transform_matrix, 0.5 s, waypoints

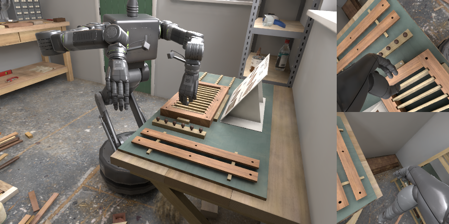R 591 -336 985, 0 0 -100, 91 -41 0, 96, tips 15 -12 123, 21 106 124, 4 106 125, -13 107 122, -28 104 102. L 566 -13 907, -29 48 -83, -42 72 56, 21, tips 15 -29 125, 24 -65 125, 6 -65 125, -10 -40 66, -22 -39 60. Base. Camera 1270 -648 1333, -70 53 -47, 58 81 5
right matrix: 0.408 0.913 -0.001 0.591 0.913 -0.408 0.003 -0.336 0.002 -0.002 -1.000 0.985; gripper: 0.096; thumb: 0.015 -0.012 0.123; index: 0.021 0.106 0.124; middle: 0.004 0.106 0.125; ring: -0.013 0.107 0.122; little: -0.028 0.104 0.102
left matrix: -0.861 -0.415 -0.294 0.566 -0.508 0.717 0.477 -0.013 0.013 0.560 -0.828 0.907; gripper: 0.021; thumb: 0.015 -0.029 0.125; index: 0.024 -0.065 0.125; middle: 0.006 -0.065 0.125; ring: -0.010 -0.040 0.066; little: -0.022 -0.039 0.060
base: 0.000 0.000 0.000

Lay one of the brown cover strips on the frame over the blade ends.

right matrix: 0.408 0.913 0.000 0.591 0.913 -0.408 0.002 -0.336 0.002 -0.001 -1.000 0.985
left matrix: -0.861 -0.415 -0.293 0.566 -0.508 0.717 0.477 -0.014 0.012 0.560 -0.828 0.907; index: 0.024 -0.064 0.125; little: -0.021 -0.039 0.060
base: -0.007 -0.008 0.085
